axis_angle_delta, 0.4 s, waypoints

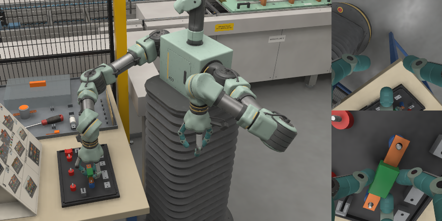R 542 37 911, 1 -7 -100, -90 43 -3, 28, tips 0 -24 146, 18 10 145, -19 11 146. L 301 371 1159, 0 0 -100, 50 87 0, 47, tips 0 32 146, 27 -16 146, -27 -16 147. Base. Camera 1025 1187 2027, -49 -67 -56, -82 57 3

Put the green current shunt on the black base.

right position: 0.0 0.1 -0.9; gripper: 1.4; thumb: 0.0 1.2 -0.5; index: -0.1 -0.5 -0.1; middle: 0.5 -1.0 -0.4
left position: 0.0 0.0 0.0; gripper: 4.7; thumb: 0.0 0.0 0.0; index: 0.1 0.0 0.1; middle: 0.0 0.0 0.0
base: 0.0 0.0 0.0
